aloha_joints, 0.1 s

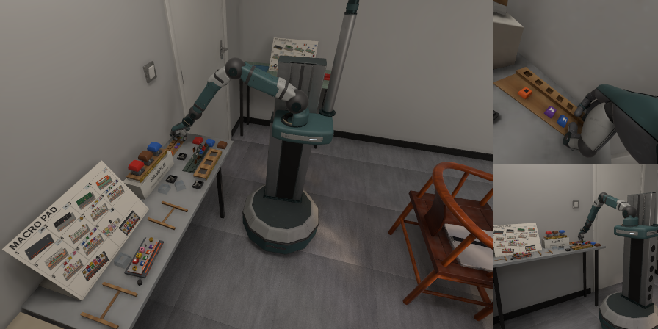R joints 90 59 85 -5 6, 74 -674 774, 6 -6 -100, -9 -99 5, 7, tips 18 31 106, 18 63 108, 6 44 74. Torso joints 617. Base. Camera 1247 -21 1691, -74 -14 -65, -20 98 1
[1.577, 1.037, 1.483, -0.079, 0.104, 0.08, 0.018, 0.031, 0.106, 0.018, 0.063, 0.108, 0.006, 0.044, 0.074, 0.617, 0.000, 0.000, 0.000]

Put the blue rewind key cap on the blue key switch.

[1.563, 1.057, 1.468, -0.085, 0.111, 0.07, 0.018, 0.031, 0.106, 0.018, 0.063, 0.108, 0.006, 0.044, 0.074, 0.617, 0.000, 0.000, 0.001]
